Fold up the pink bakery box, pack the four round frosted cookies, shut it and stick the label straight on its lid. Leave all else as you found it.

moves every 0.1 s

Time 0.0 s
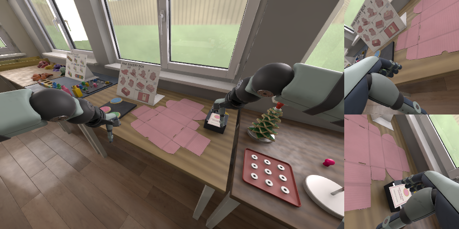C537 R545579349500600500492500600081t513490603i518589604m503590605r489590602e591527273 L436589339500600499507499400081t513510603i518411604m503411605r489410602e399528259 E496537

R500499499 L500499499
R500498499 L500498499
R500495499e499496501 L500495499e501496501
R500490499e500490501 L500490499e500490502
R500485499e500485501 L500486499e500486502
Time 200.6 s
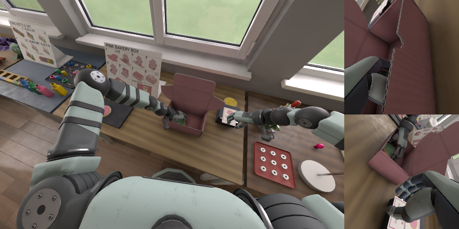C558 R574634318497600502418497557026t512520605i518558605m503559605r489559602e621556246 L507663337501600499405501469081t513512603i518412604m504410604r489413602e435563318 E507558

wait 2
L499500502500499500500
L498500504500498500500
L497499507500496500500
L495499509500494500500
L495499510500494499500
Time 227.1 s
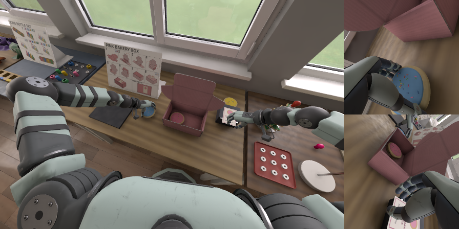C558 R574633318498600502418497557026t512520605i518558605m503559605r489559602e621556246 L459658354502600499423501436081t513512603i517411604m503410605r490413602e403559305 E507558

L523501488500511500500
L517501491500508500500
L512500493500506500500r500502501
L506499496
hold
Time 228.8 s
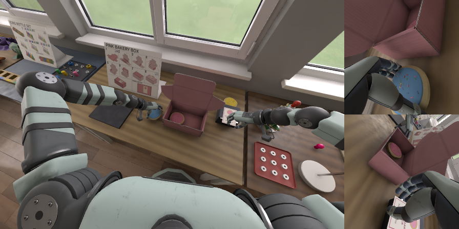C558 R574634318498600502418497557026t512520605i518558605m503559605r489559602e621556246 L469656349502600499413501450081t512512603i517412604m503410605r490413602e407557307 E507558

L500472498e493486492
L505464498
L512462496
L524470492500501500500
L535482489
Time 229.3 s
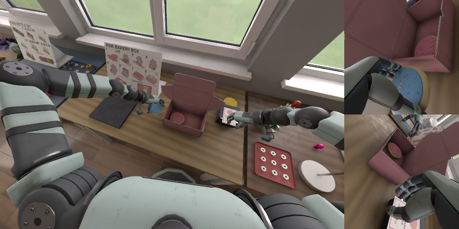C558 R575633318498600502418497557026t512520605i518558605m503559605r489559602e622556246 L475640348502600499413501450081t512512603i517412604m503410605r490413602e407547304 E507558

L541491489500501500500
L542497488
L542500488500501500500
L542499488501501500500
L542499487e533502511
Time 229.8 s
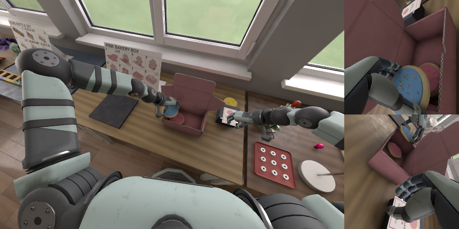C558 R574634318498600502418497557026t512520605i518558605m503559605r489559602e621556246 L498638342502600499412501452081t512512603i517412604m503410605r490413602e424544310 E507558

L542499487
L542499488500501500500
L542499488
L541499488
L538502488
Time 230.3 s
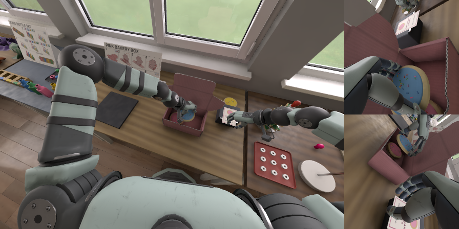C558 R574634318497600502418497557026t512520605i518558605m503559605r489559602e621556246 L521638335501600499412500453081t512512603i517412604m503410605r490413602e443545314 E507558

L528507491500501499500
L515512495
L504514499
L500514500t500490503r499502501
L499519499e503518505
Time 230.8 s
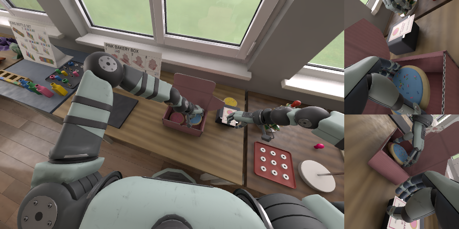C558 R574633318498600502418497557026t512520605i518558605m503559605r489559602e621556246 L530644333502600498411501454081t512512603i517412604m503410605r490413603e452550315 E507558

L499524499e504523506
L498527500
L498527500r501500500
L499523499
L499519499
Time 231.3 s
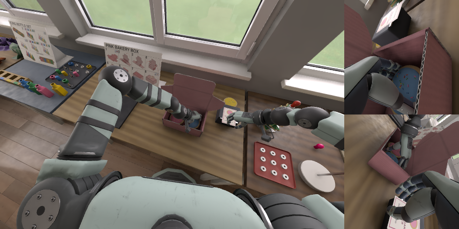C558 R574634318497600502418497558026t512520605i518558605m503559605r489559602e621556246 L529659333502600498411501454081t512512603i517412604m503410605r490413603e454561317 E507558

L499514499
L499509499
L499504500
hold
L498501499500500501500
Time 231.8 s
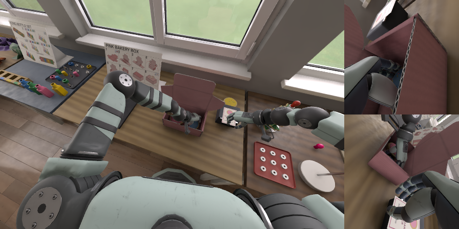C558 R574634318497600502418497557026t512520605i518558605m503559605r489559602e621556246 L530663333503600499411502454081t512512603i517412604m503410605r490413603e455565318 E507558

hold
hold
L499501498t499493502i500504501
Lt500498500i500501500m500501500
Lt500501500i500499500m500499500r500499500
hold
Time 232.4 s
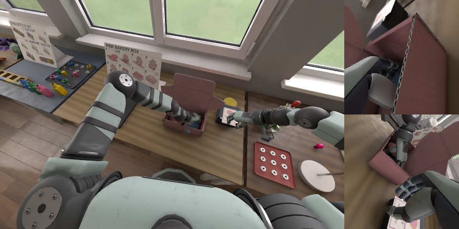C558 R574634318497600502418497557026t512520605i518558605m503559605r489559602e621556246 L530663333502600499412502453081t513513602i517410604m503409605r490412603e455565318 E507558

Lt500501500i500499499m500499499r500498500
Li500499499m500499499r500498499
Lt500503499i500497498m500496498r500497498
Lt500507496i500493496m500493496r500493496
Lt499507496i500493496m500491495r500492495
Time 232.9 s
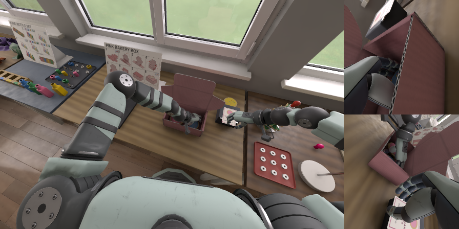C558 R574634318497600502418497557026t512520605i518558605m503559605r489559602e621556246 L529664333502600499411501454081t512519600i517406601m503404602r490406600e455565318 E507558

Lt500503497m500495497r500493496
Lm500499499
hold
hold
hold
R505500513500507500500t500497500i500503500m500503500r500503500 L499478499
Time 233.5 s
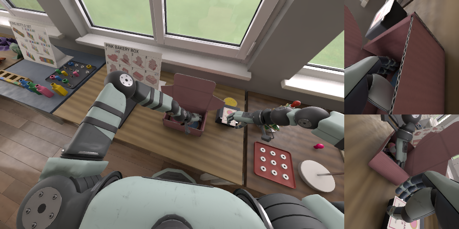C558 R574634318497600502418497557026t512520605i518558605m503559605r489559602e621556246 L529664333501600499411501454081t513520598i518402599m503401600r490401597e456565318 E507558

R512500527500515500500t500494500i500507500m500507500r500506500 L499457499
R514500532500518500500t500491500i500510500m500510500r500509500 L499449500
R513500531500518500500t500489500i500511500m501511500r500511500 L497451500e487467493
R513500531500518500500t500488500i500511500m501511500r500511500 L488455503500502500500
R514499532500518500500t500488500i500511500m500511500r500511500 L476463507500505500500
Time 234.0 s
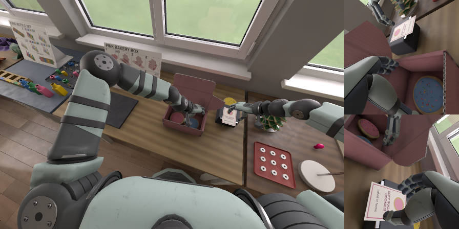C558 R581635334498600502440497580052t512508605i518572605m504572605r489572603e618553256 L527639334502600499411501455081t513520598i518402599m503401600r490401597e449547315 E507558

R514499532500518500500t500488500i500511500m500511500r500511500 L464478512500508499500
R513500532500518500500t500489499i500511500m500511500r500510499 L457492516500510499500
R513500532500517500500t500489498m500511500r500509499 L453499517500511500500
R514500532500517500500i500507498m500508499r500508499 L453500517500511500500
R514500531500518500500m500505499r500506500 L454499517501511499500e466506494
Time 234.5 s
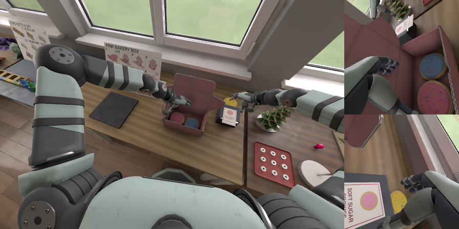C558 R590635352498600501469498595081t512491604i518587605m503589605r489588602e612552268 L505634342502600499404502471081t513520598i517402599m503401600r490401597e429543311 E507558

R514500530500518500500 L454499517501511499500e470507494
R513499530500518500500 L453500517500510500500e475506494
R513499531500518500500 L453500517500510500500
R514502532500518500500 L453500517500511500500
R513507531500517500500 L454499517501511500500
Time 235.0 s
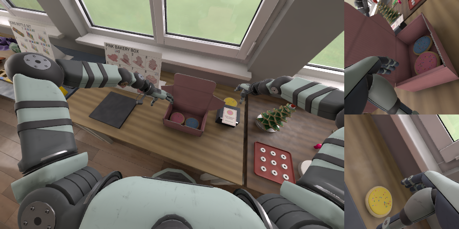C558 R598636370498600501503499600081t512489603i518587605m503591605r489591602e603555282 L480634352503600500400503492081t513520598i517402599m503401600r490401597e415546307 E507558

R509521524500513500500 L454499517501511500500
R504533517501509500500 L455500517500510500500
R500534509501505500500 L464500513500508500500
R498526502 L475499508500506500500
R499513498 L487499503
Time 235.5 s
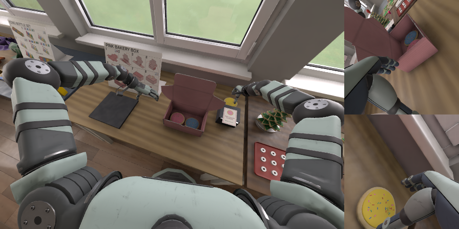C558 R600651378498600501518499598081t512489603i518587605m503591605r489591602e594567291 L460634360504600500400504509081t513520598i517402599m503401600r490401597e412548306 E507558

R500504498 L496499500
hold
hold
hold
hold
R500498498
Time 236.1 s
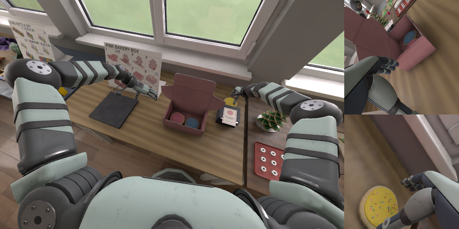C558 R600652378498600502518499598081t512489603i518587605m503591605r489591602e594568291 L458634360503600500400503509081t513520598i517402599m503401600r490401597e412549307 E507558

L501499498
hold
hold
hold
R498509499
R497520499500500499500
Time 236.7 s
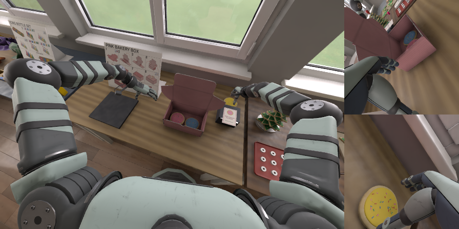C558 R600653378498600502518499598081t512489603i518587605m503591605r489591602e594569292 L459634360503600500400503509081t513520598i517402599m503401600r490401597e412549307 E507558

R497525499
R497523500
R499518499
R499512498
R500506498
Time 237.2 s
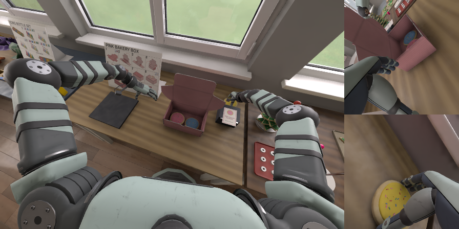C558 R599664379499600502518498598081t512488603i518587605m503591605r489591602e591577294 L459634360503600500400503509081t513520598i517402599m503401600r490401597e412549307 E507558

Rt501500500i500504499 L500500499
Rt501501500
R500503498
hold
R500503497t500502501i500499500
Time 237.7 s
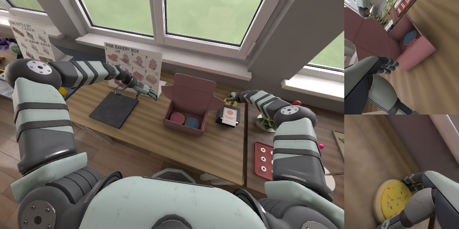C558 R599665379499600502518498598081t513487602i518591603m503591604r489591602e591578294 L459634361504600500400504509081t513520598i517402599m503401600r490401597e412549307 E507558

R500505498m500499501
Rt500502501
Rt500503501
hold
Rt500504501
hold
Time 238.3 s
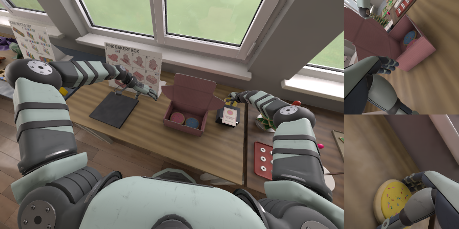C558 R600665379499600503518497598081t513487602i518590604m503591605r489591602e591578295 L459634361504600500400504509081t513520598i517402599m503401600r490401597e413549308 E507558

R500502497
R500500497t500502501r500497500
R500499498t500501500i500499501m500499500
Rt500505501i500499500m500498500r500496500
Rt500510503i500497501m500497501
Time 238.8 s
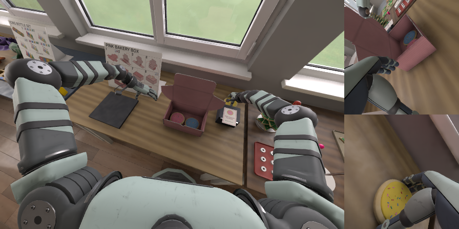C558 R599665379499600502518498598081t513488602i518589604m503591604r489588602e591577294 L459634360503600500400503509081t513520598i517402599m503401600r490401597e412549307 E507558

Rt500511503i500496501m500496501
Rt500511503m500495501r500498501
Rt500511503i500497501r500497501
hold
Rr500498500
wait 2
R500499498
R500498498
R500497499e500504499
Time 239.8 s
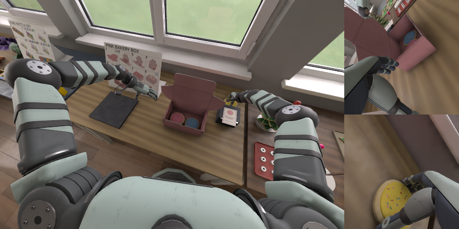C558 R599664378499600501518499598081t513489603i518588605m503590605r489587602e591577294 L459634360503600500400503509081t513520598i517402599m503401600r490401597e412549307 E507558

R500495499
R500493498500500500500
R499491499
R500494499
R500496499
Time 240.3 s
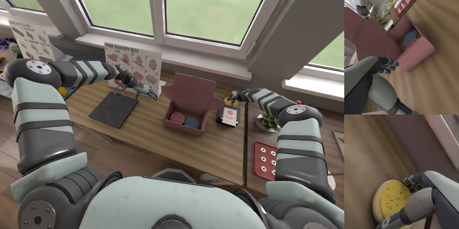C558 R599662378499600501518499598081t513489603i518588605m503590605r489587602e592575293 L459634360503600500400503509081t513520598i517402599m503401600r490401597e412549307 E507558

hold
Rt499511503r501497501
R500497499
R500492499
R500486498
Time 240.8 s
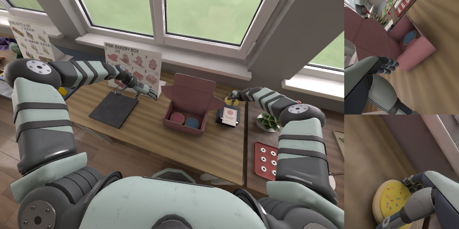C558 R599660378499600501518499598081t513489603i518588605m503590605r490587602e592574293 L459634360503600500400503509081t513520598i517402599m503401600r490401597e412549307 E507558

R499479498t499510503i500499501r500499500
R499471498t499509502
R499464496500499500500t499508502m501497501
R498460492500498500500t499509503m501496501r500498501
R495464482500496500500t499510503i499497501r500497501
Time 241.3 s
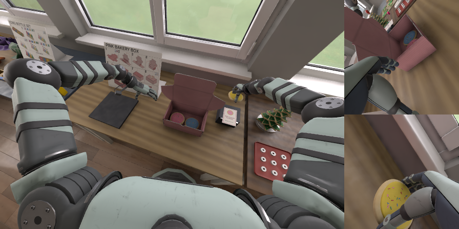C558 R599643376499600502516499599081t512489603i518589604m504591605r489588602e596562289 L459634360503600500400503509081t513520598i517402599m503401600r490401597e412549306 E507558

R492472471500493500500t499511504i499496502m500494501
R490484462499490500500r500498500
R488493459499489500500e524491470
R487498458500490500500t500510503i500497501
R487499458500490500500t500509502i500499500m500496500
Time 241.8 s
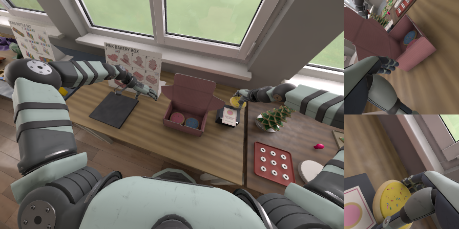C558 R592637356499600501498499600081t512489603i518588605m503590605r489587602e609554273 L459634360503600500400503509081t513520598i517402599m503401600r490401597e412549307 E507558

R486500458499491500500t500508502
R484500459499491500500t500508502
R483500459500492500500t500511503i500498501r501498501
R483500459500493500500t500510503i500499500
R482499460499493500500t500508503i500501500
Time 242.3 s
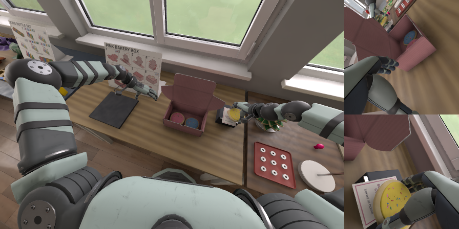C558 R584637334499600501483499598081t513489603i518588604m503590605r490587603e618554256 L459634361503600500400503509081t513520598i517402599m503401600r490401597e412549307 E507558

R480499461499493500500t500511503i499497501r500499500e510511475
R476500465500493500500t499512503m501495501
R470500472500494500500
R464500485499495500500r500498501
R459500498499495500500i500496501m500494501r500497501
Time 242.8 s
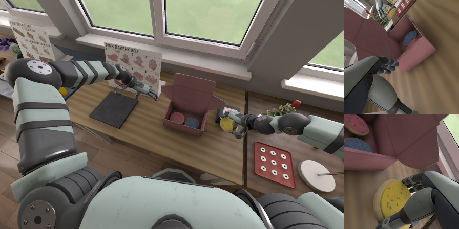C558 R568637321499600500472499596081t513490603i517589604m504590605r489588602e620556251 L459634361503600500400503509081t513520598i517402599m503401600r490401597e412549308 E507558

R457500508500496500500t499510503
R457499512500497500500
R457499513500497500500t499511503r500499500
R458499513500497500500
R458499513501497501500e467495539
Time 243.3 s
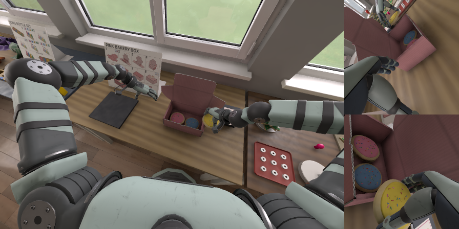C558 R545637327499600500466500594081t512489603i518588604m503590605r489587602e606547274 L459634361503600500400503509081t513520598i517402599m503401600r490401597e412549307 E507558

R459499513e467498535
R459501513500498500500e465499533
R461503513500497500500e465500529
R472507509e474505521
R486511504
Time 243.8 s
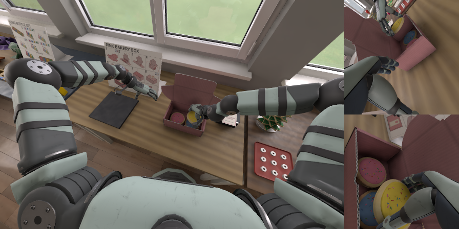C558 R527640333499600500462500593081t512489603i518588604m503590605r489587602e589546290 L459634360504600500400504509081t513520598i517402599m503401600r490401597e413549307 E507558

R496515501
R500517499
R501523499501499500500
R501529499
R501528499
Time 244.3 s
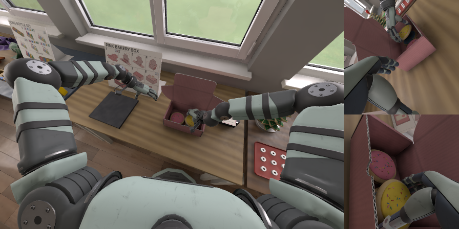C558 R526653333498600500462499592081t512489603i518588604m503590605r489588602e586555294 L459634360504600500400504509081t513520598i517402599m503401600r490401597e412549307 E507558

R501523500
R501517499
R500511498
R500505499
hold
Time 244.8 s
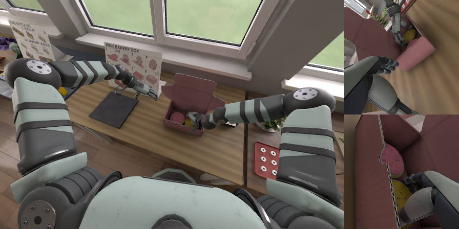C558 R526660334498600500462499592081t512489603i518588604m503590605r489588602e585561297 L459634361504600500400504509081t513520598i517402599m503401600r490401597e412549307 E507558

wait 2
Rt500505502i500498501m500497501
Rt500501500i500501500m500501500r500501500
Rt500499500
R501501498i500501499m500501499
R501501498i500501499m500501499r500501500
Rt500499500i500502499m500502499r500502500
Rt500495497i500506496m500505497r500506498
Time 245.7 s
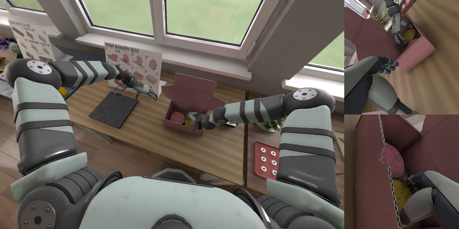C558 R526660333498600500462499592081t512486602i518589604m503592604r489590602e585561296 L459634361504600500400504509081t513520598i517402599m503401600r490401597e412549307 E507558

Rt499490494i500509493m500507495r500508496
Rt499493496i500514490m500505497r500507496
Rt500497498i500509493r500505496
Ri500503499
Rt501501500i500497503
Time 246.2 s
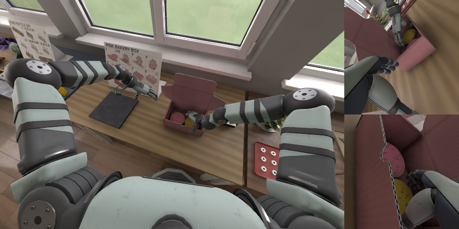C558 R526660333498600500462499592081t512479598i518601597m503598600r489599597e585561296 L459634360504600500400504509081t513520598i517402599m503401600r490401597e412549307 E507558

hold
hold
Rt500501500
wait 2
R500482499
R500465499e504477493
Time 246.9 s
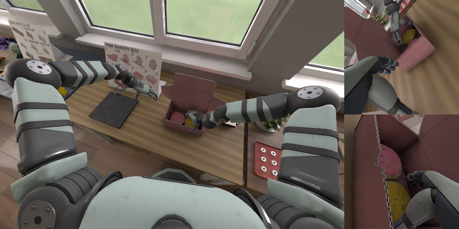C558 R526655333498600500462499592081t512481598i518598599m503598600r489599597e586559296 L459634360503600500400504509081t513520598i517402599m503401600r490401597e412549307 E507558

R500458499e505472490
R500459499e502472490
R500459499e503472488
R500462499e502475488
R500476499e502485492
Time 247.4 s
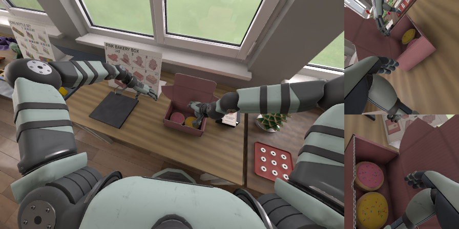C558 R526634333498600501461499592081t512481598i518598599m503598600r489599597e588544290 L459634361504600500400504509081t513520598i517402599m503401600r490401597e412549307 E507558

hold
R501499499
hold
hold
hold
B496499496
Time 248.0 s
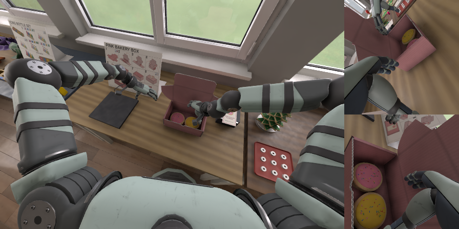C558 R526634333498600500462499592081t512481598i518598599m503598600r489599597e588543289 L459634360503600500400504509081t513520598i517402599m503401600r490401597e412549307 E507558

B486498483
B471497465
B458495449
B450494440
B448494437
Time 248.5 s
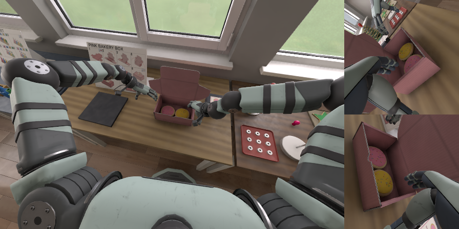C558 R526633332498600500461499592081t512481598i518598599m503598600r489599597e588542288 L459634360504600500400504509081t513520598i517402599m503401600r490401597e412548306 E507558

B452495441
B461496452
B473497467
B488499485
hold
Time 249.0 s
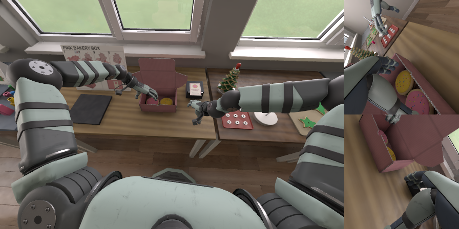C557 R526633335498600501461499592081t512481598i518598599m503598600r489599597e588543291 L459634362503600500400503509081t513520598i517402599m503401600r490401597e412549309 E507558

hold
hold
hold
hold
hold
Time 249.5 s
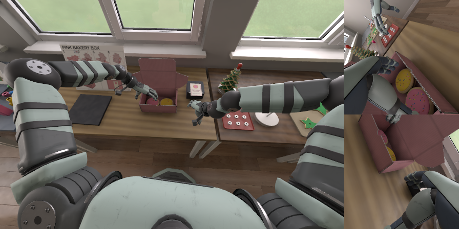C558 R526634333498600500462499592081t512481598i518598599m503598600r489599597e588543289 L459634360504600500400504509081t513520598i517402599m503401600r490401597e412549307 E507558

hold
hold
R501499504501504503500t500502501i500496502m500497502r500498502 L495499502498493497500t500498502i500502502m500503502r500503502
R503498507502507507500t500506503i500493504m500493504r500495504 L491498503497486493500t500494504i500506504m500507504r500506504
R503498509502509508500t500509505i500490505m500490504r500491505 L488498503496484492500t500491505i500509505m500509505r500509505
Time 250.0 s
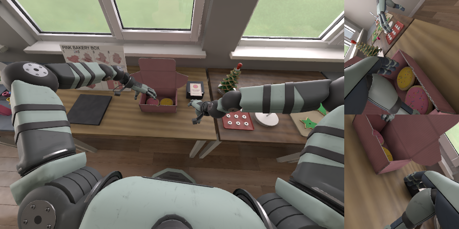C558 R526633335495600501465497594081t512482599i518596600m503597601r489598598e589544288 L457634361507600498400507502081t512519599i517403600m503402601r490402598e408551305 E507558

R503498510502509508500t500509505i500490505m500489503r500489504 L489497504496484492500t500491505i500511505m500511504r500511503
R503498510502509508500i500489502m500489501r500489502 L489498505496484492500t500491503i500511503m500511502r500511502
R503498510502509508500t500507502i500491501m500490501r500489501 L489499504496484492500t500490502i500511502m500511501r500511501
R503498510502509508500t500509501i500491500m500490500r500490500 L489498504496484492500t500491501i500510500m500511500r500510500
R503498509502509508500t500508500i500492500m500490500r500489500 L489498504496484492500i500509500m500511500r500511500
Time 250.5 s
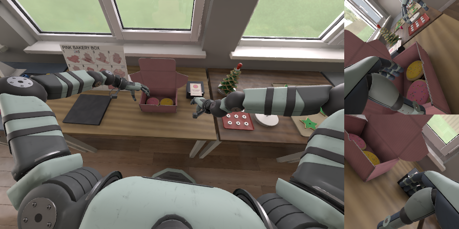C558 R527633341480598507484490598071t512495605i517579605m503579605r489580602e593548288 L451633364524597495408522468069t513503605i517421606m503421605r490421602e398557300 E507558

R503498509502508508500t500508500i500490500m500489500r500489500 L489498503496484492500t500495500i500509500m500511500r500511500
R503499509502508507500t500508500i500489500m500489500r500489500 L490498503496484492500t500493500i500510500m500511500r500511500
R503499510502509508500t500510500i500495500m500495500r500495500 L490498504496484492500t500491500i500509500m500505500r500505500
R503498510502509508500t500511500i500495500m500495500r500495500 L489498504496484492500t500489500i500503500m500505500r500505500
R503498509502509508500t500501500i500498500m500499500 L489498503496484492500t500494500i500501500m500501500
